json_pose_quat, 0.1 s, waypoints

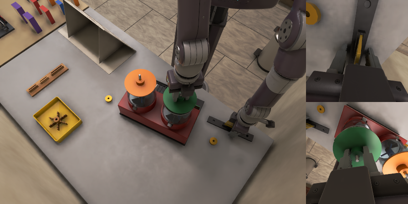R 432 -5 1068, 0 0 -100, 43 -90 0, 29. L 391 249 815, -1 0 -100, -98 19 1, 44. Base. Camera 756 -4 1667, -42 -12 -90, -27 96 0
{"right": {"position": [0.432, -0.005, 1.068], "rotation": [0.001, -0.975, -0.222, 0.001], "gripper": 0.029}, "left": {"position": [0.391, 0.249, 0.815], "rotation": [0.001, 0.636, -0.772, -0.003], "gripper": 0.044}, "base": [0.000, 0.000, 0.000]}

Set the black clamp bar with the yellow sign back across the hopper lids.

{"right": {"position": [0.431, -0.005, 1.056], "rotation": [0.001, -0.975, -0.222, -0.007], "gripper": 0.018}, "left": {"rotation": [0.002, 0.636, -0.772, 0.003], "gripper": 0.019}}
